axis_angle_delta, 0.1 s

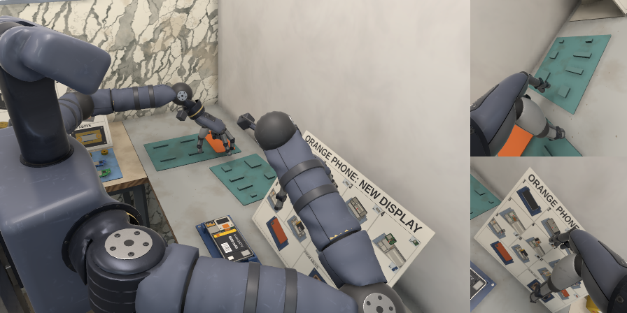R 476 -181 237, 0 0 -100, 100 0 0, 96, tips 15 -12 123, 21 106 124, 4 106 125, -13 107 122, -28 104 102. L 603 298 64, 0 -1 -100, -73 68 -1, 84, tips 15 2 125, 23 -99 126, 6 -96 125, -10 -40 64, -21 -40 58. Base. Camera -48 -591 749, 54 65 -54, 78 -63 2

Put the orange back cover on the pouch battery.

right position: 0.0 0.0 0.0
left position: 3.7 4.3 -0.1; rotation: 0.01 -0.04 1.00 10.1; gripper: 8.5; thumb: 0.0 0.2 0.0; index: 0.1 0.0 -0.1; middle: 0.0 -0.1 0.0; ring: 0.0 0.0 0.2; little: 0.0 0.0 0.1
base: 0.0 0.0 0.0
